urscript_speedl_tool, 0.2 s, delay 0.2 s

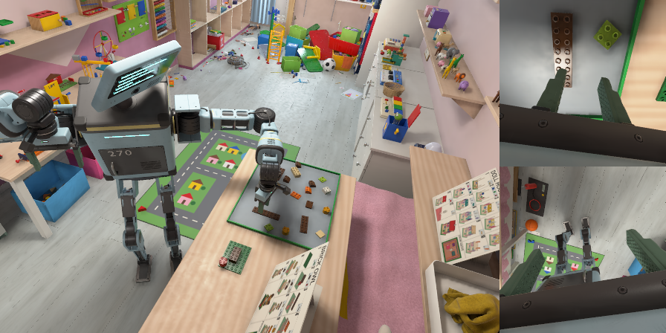R -540 656 719, 0 100 0, -98 0 -21, 110. L 138 995 894, 0 100 1, -52 1 -86, 43. Base. Camera 1081, 5 65 76, 100 -8 0

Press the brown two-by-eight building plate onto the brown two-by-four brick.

speedl(in_tool([0.000, 0.000, 0.000, 0.00, 0.00, 0.00]), a=5) # right
rq_move(0) # right
speedl(in_tool([0.007, -0.038, 0.046, -0.01, 0.00, -0.20]), a=5) # left
rq_move(155) # left
set_base([0.000, 0.000, 0.00])
